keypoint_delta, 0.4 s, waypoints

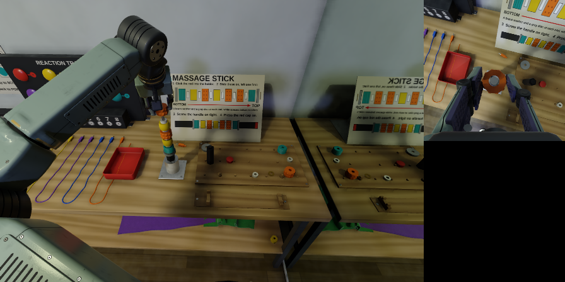R -156 328 530, -10 87 48, 98 0 21, 40. Base. Head 11 42. Camera 624, 0 67 75, 100 0 0

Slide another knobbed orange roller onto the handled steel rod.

R500524500505500501494500498 B500500500 E500500
